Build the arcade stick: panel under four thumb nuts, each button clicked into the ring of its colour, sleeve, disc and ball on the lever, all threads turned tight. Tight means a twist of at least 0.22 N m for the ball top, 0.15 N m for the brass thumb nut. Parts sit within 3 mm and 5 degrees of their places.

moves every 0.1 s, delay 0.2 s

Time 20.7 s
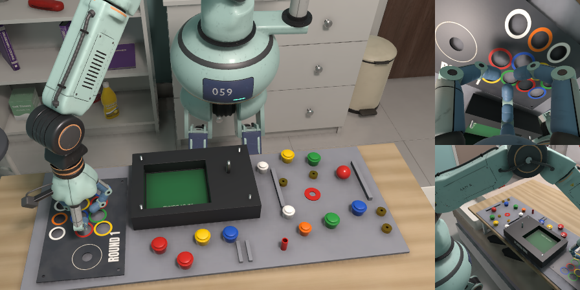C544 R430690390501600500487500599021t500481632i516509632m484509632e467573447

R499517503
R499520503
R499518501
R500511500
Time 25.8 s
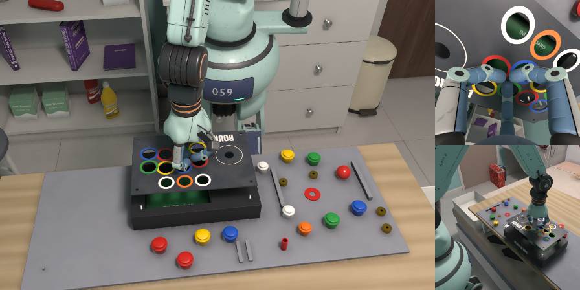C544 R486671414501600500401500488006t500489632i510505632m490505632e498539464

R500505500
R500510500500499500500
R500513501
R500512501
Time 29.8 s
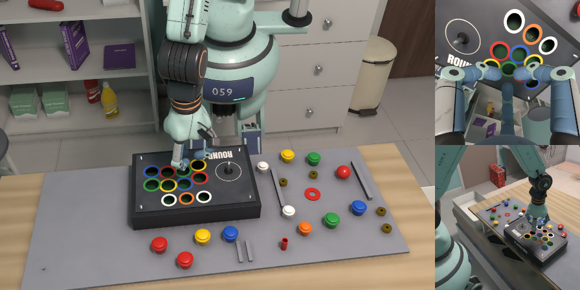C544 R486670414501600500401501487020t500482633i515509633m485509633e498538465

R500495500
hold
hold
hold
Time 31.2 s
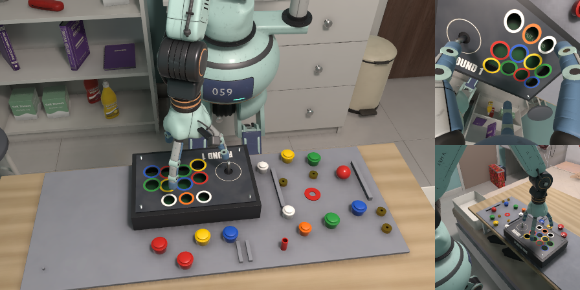C544 R486669414501600500401501487142t500419647i570541647m430541647e499538466

R501494500
R504492500t500512499i491495499m509495499
R507492501t500507499i492495499m508495499
R510495501t500505500i491495500m509495500
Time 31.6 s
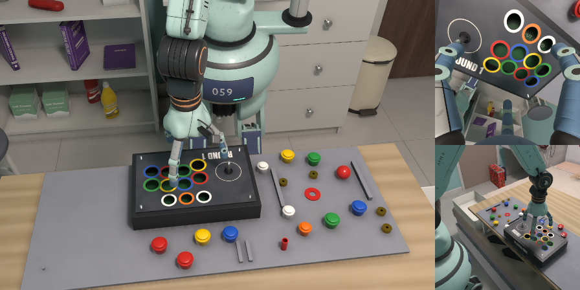C544 R486667414501600500401501487125t500430647i561535647m439535647e499536467

R513498501t500505500i490494500m510494500
R516500502t500505500i490494500m511494500
R518502502500499500500t500507500i490494500m510494500
R519504502500496500500t500508500i490494500m510494500
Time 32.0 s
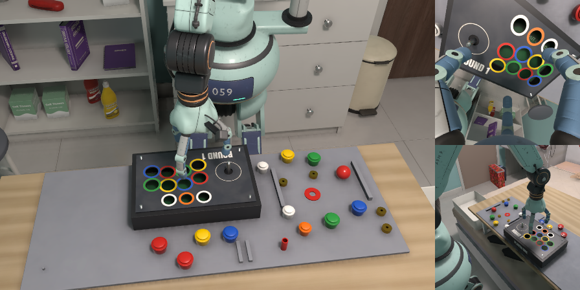C544 R491666415501600500401501487105t500437647i551530647m449530647e502535469

R520505502500491500500t500508500i490494500m510494500
R520506502500483500500t500508500i490494500m510494500
R519506502500477500500t500508500i490494500m510494500
R520506502500472500500t500508500i489494500m511494500
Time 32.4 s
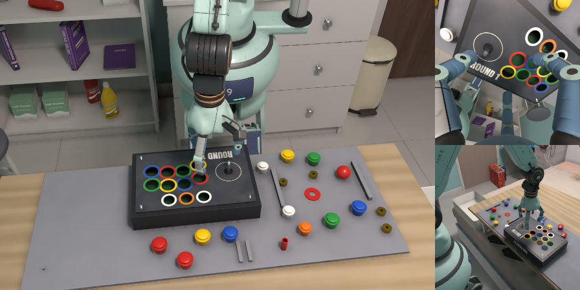C544 R499667416500600500403500477081t500446646i540523647m460523647e505536468

R519505502500469500500t500512500i489494500m511494500
R519506502500466500500t500512500i495497500m506497500
R520506502500463500500t500512500i495497500m505497500
R520506502500461500500t500512500i497498500m503498500
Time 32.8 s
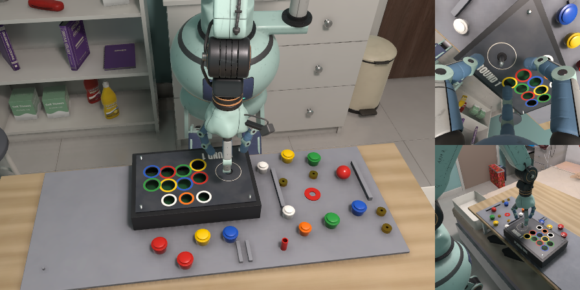C544 R507670417500600500421500438055t500457647i527516647m472516647e509536467

R519505502500460500500t500503499i494497498m505497498
R519505502500458500500t500514495i480488491m520488491
R520506502500456500500t500504499i495497498m505497498
R519506502500457500500t500515495i484491492m516491492
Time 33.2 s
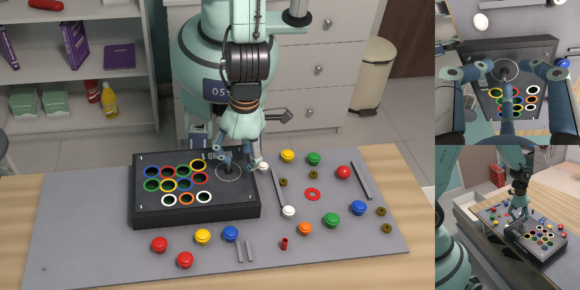C544 R516672417500600500469500405040t500469646i522513646m477513646e513537465

R520506502500457500500t500498503i510506505m490506505
R519505502500457500500i510506504
R519505502500458500500
R519507502500458500500t500497501
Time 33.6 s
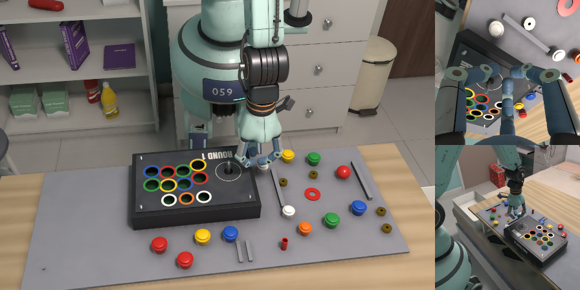C544 R524675418500600500533500405020t500478644i514508643m486508643e517539464

R519508502500459500500
R517510502500461500500
R515512502500464500500
R512514502500466500500
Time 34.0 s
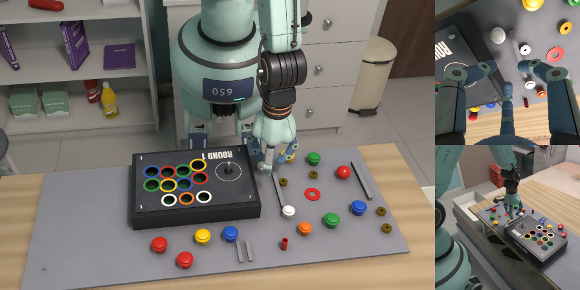C544 R532678419500600500582500442037t500473646i523513646m477513647e521541462

R510514501500469500500
R506513500500473500500
R503512500500477500500
R502511500500485500500
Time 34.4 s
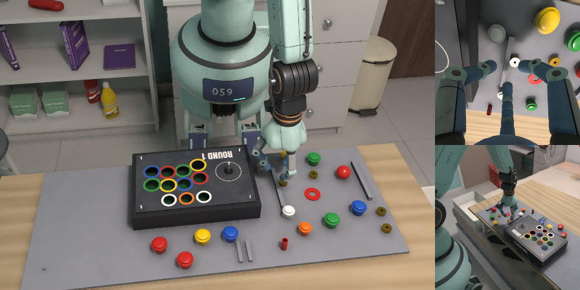C544 R537683420500600500599500483037t500473646i523513646m477513647e524544459

R501509501500492500500
R501507500
R500505500
R500503500
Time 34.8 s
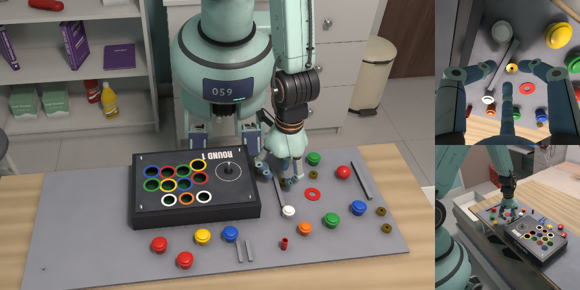C544 R538688420500600500600500508037t500473646i523513646m477513647e525548456

hold
hold
R499508500
R498515501
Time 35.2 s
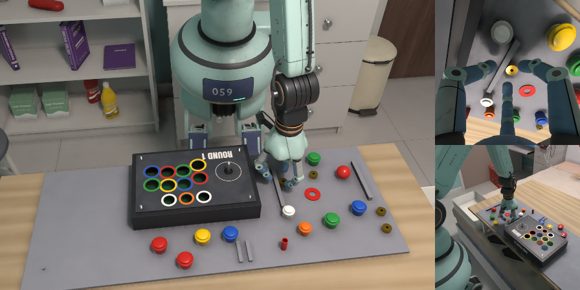C544 R538689420500600500600500508037t500473646i523513646m477513647e525548455

R498512500
hold
R500500500
hold
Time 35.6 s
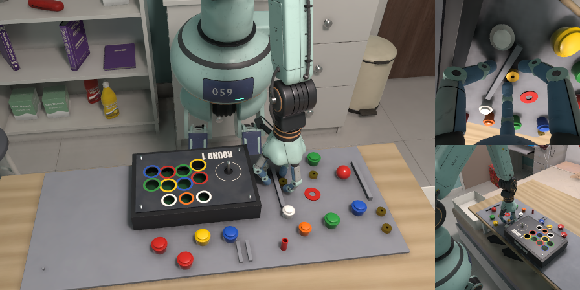C544 R538694420500600500600500508037t500473646i523513646m477513647e526551453

Ri496497501m505497500
hold
Ri495497501m505497500
Ri494497499m505497499
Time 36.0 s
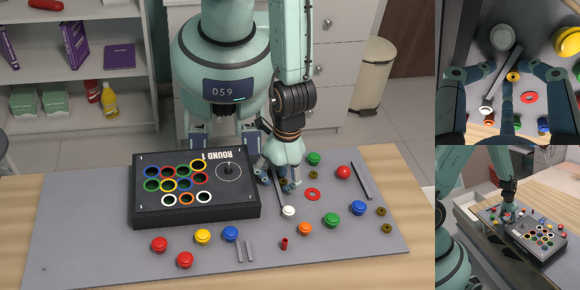C544 R538694420500600500600500508033t500473646i521512647m480511647e526551453

Rm504498500
hold
Ri497498500m503499500
Ri495498499m504498499
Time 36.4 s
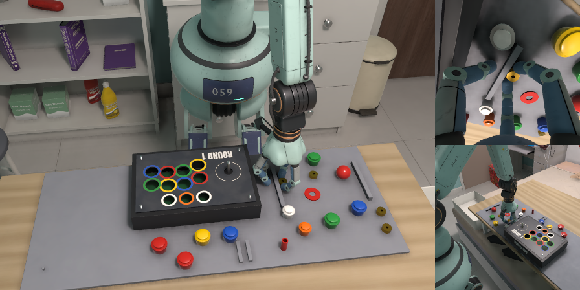C544 R538694420500600500600500508027t500473646i517509647m484509647e526551453

Ri493498499m505498498
Ri492498498m506498497
Ri491498497
Ri491499496m507499497
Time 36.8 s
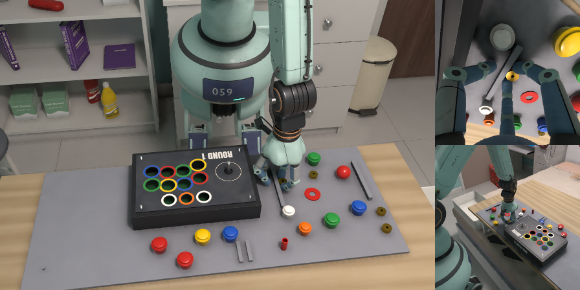C544 R538693420500600500600500508026t500473646i516508648m484508647e526551453

hold
R500499500500498500500
R499490499500488500500
R497479497500476500500
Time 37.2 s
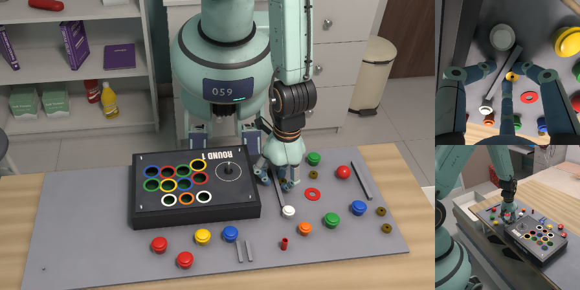C544 R538693420500600500600500509025t500473646i515508647m484509647e526551453

R492471491500466500500
R486467483500458500500
R479471474500455501500
R474477467500454501500
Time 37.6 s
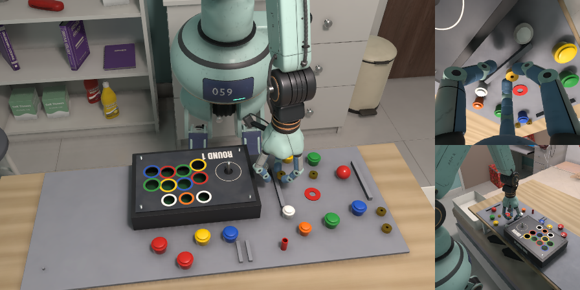C544 R535684417501600500589500546025t500473646i515508647m484508647e523546457

R473482465500455501500
R475486469500459500500
R481492476500467500500
R487497484499476501500
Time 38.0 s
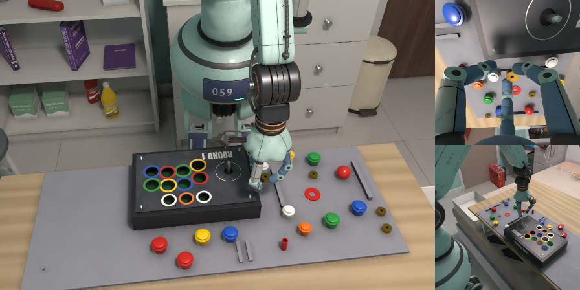C544 R523674402501600500535499594025t500473646i515508647m484508647e515544457

R494500492499487501500
hold
hold
hold
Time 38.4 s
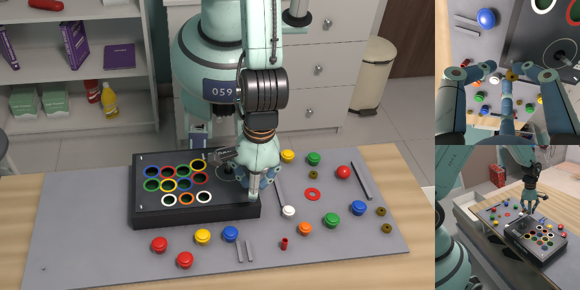C544 R520673398500600500512500599025t500473646i515508647m484508647e514546456

hold
R498506500
R496512499
R496514499
R498512499
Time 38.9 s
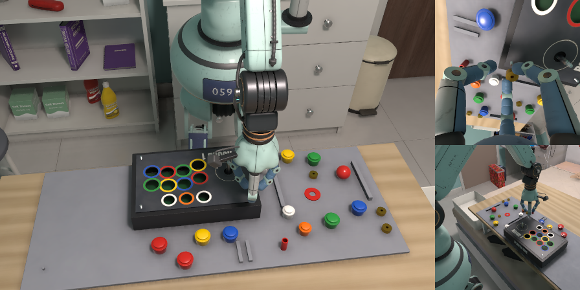C544 R519675398500600500513500599025t500473646i515508647m484508647e514547454

R499508500
hold
hold
hold
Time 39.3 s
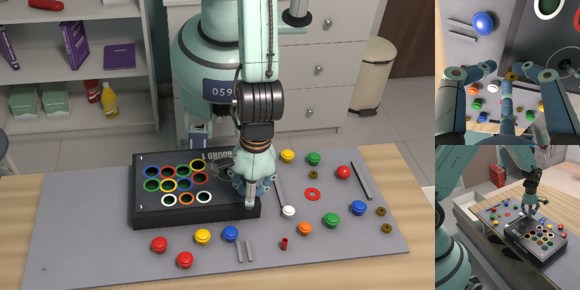C544 R518679397500600500513500599025t500473646i515508647m484508647e514549452

R500502500
R500503500
hold
hold
hold
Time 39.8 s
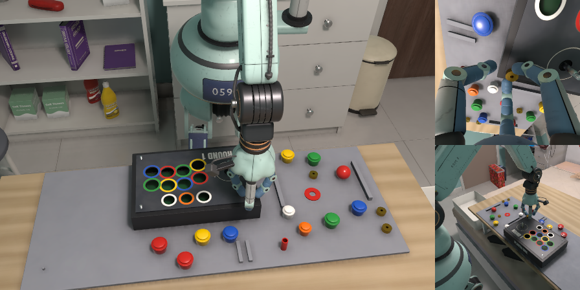C544 R518680397500600500513500599025t500473646i515508647m484508647e514550452

hold
Ri504503499m496503499
hold
Ri504503499m496503499
Ri505503500m494503500
Ri506503501m496503501
Ri504502501
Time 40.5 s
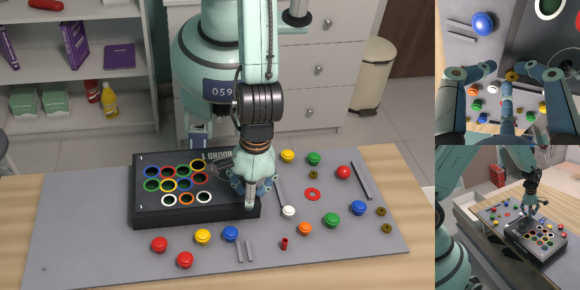C544 R518680397500600500513500599032t500473646i519511646m479511646e514550452

hold
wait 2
R501501504t500502499i497499499m503498499
R502502508t500507498i491495497m509495497
Rt500503500i496498499m504498499
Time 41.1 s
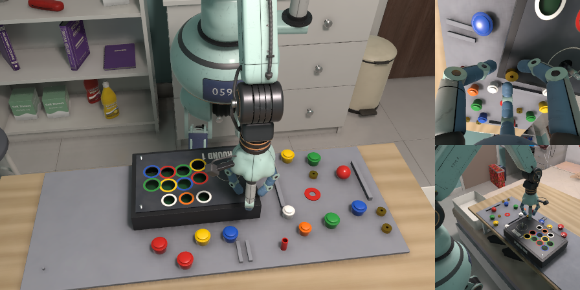C544 R518680397500600500513500599037t500473646i523513647m477513647e514549452

R500500502t500507498i491495496m509495496
Rt500497502i505503502m496503502
Rm495503502
Rt500495502
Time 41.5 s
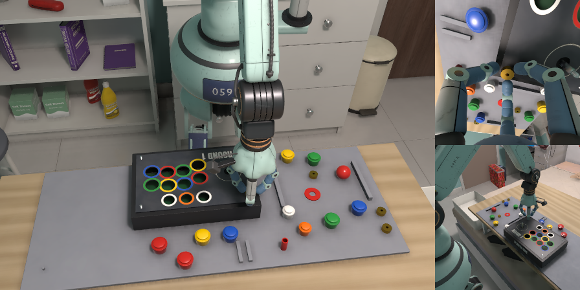C544 R519680400500600500513500599022t500479645i515509644m484509644e514549453

Rt500498500
Rt500506499i496498500m504498500
Rt500506500
Rt500505500
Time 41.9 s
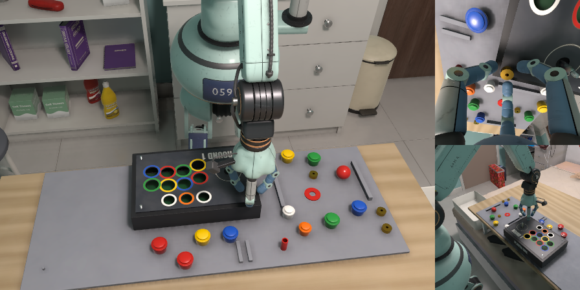C544 R519680400500600500513500599034t500475647i522513647m478513647e514549453

Rt500504500i496497500m504497500
Rt500505500i496498500m504497500
Rt500505500i496498500
Rt500501500i495498500m504498500
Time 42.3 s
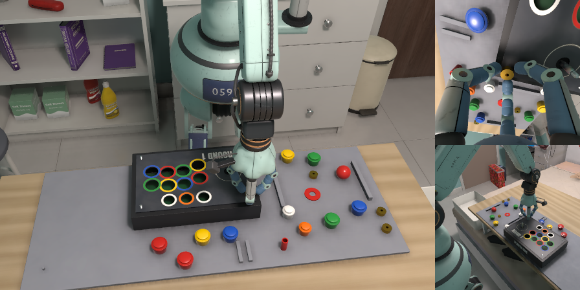C544 R519680399500600500513500599023t500481647i517510647m483510646e514549453

Rt500501500i499499500m501500500
Rt500506498i494496497m506496497
Rt500511495i489493493m511493493
R500501500500504500500t500514493i485491491m515491491
R500500500500523499500
R500500500500544499500t500512494i487492492
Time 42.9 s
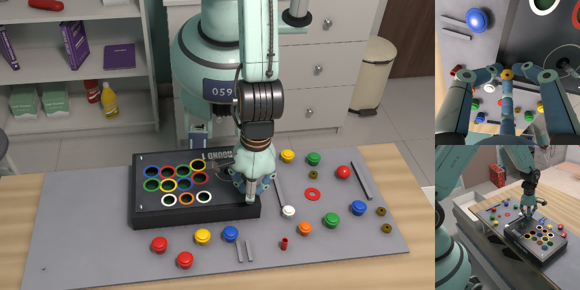C544 R519680399500600500513500599015t500484647i513508646m487508646e514549453

R500500500500553500500m513491492
R501500500500555500500m513490492
R501500500500555500500
R500500500500557499500
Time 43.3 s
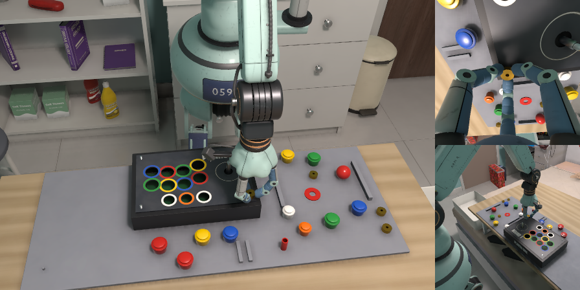C544 R519680399500600500569500572015t500485647i513508646m487508646e514549453

R500500500500556499500
R500499500500555499500
R500500500500556500500
R500500500500556500500
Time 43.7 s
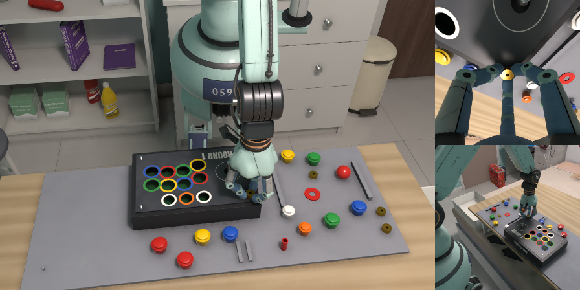C544 R519680399500600500600500496014t500485647i513508646m487508646e514549453

R500499500500557499500
R500499500500556499500
R500500500500555499500m512490493
R500500500500555500500
